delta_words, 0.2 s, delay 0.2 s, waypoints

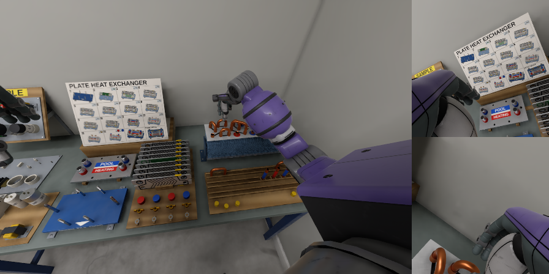R 76 376 526, -1 100 6, -16 -6 99, 25, tips 15 27 124, 24 67 125, 6 67 125, -10 40 66. L -322 166 180, 0 100 0, 45 0 -89, 96, tips 15 12 123, 21 -106 124, 4 -106 125, -13 -107 122. Base. Head -27 44. Camera 610, 0 70 72, 100 0 0

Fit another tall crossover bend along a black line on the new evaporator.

R right 5 up 20 near 42 tipaway 0t500500500i500500500m500500500r500500500 L right 0 tipaway 0 B499500500 E499500
